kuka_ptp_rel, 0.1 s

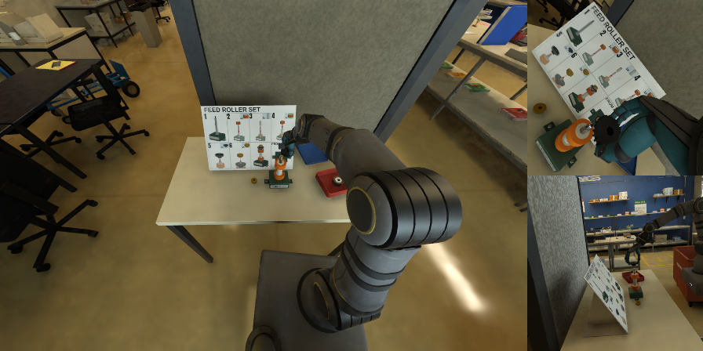R joints -19 8 -7 107 10 28 -13, 515 120 1028, 0 0 -100, 95 30 0, 44, tips 14 10 104, 20 67 105, 6 67 105. Torso joints 545. Base. Camera 14 166 1510, 61 6 -79, 10 -100 0

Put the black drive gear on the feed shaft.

PTP_REL {A1 -0.22, A2 0.21, A3 0.10, A4 0.27, A5 -0.33, A6 -0.50, A7 0.54}
GRIP(29.6)
